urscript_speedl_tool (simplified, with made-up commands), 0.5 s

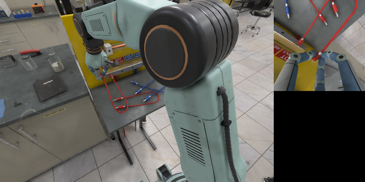R -183 383 472, -11 98 17, -77 2 -64, 10, tips 0 -18 146, 10 8 143, -3 9 142. Base. Head -31 46. Camera 1462, 0 72 69, 100 0 0

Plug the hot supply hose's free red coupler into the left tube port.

speedl(in_tool([-0.024, -0.015, -0.139, -0.01, 0.00, 0.03]), a=5)
rq_move(238)
set_thumb([0.000, 0.011, -0.008])
set_index([-0.012, -0.008, -0.012])
set_middle([0.012, -0.008, -0.012])
set_base([0.000, 0.000, 0.000])
set_head([0.00, 0.00])
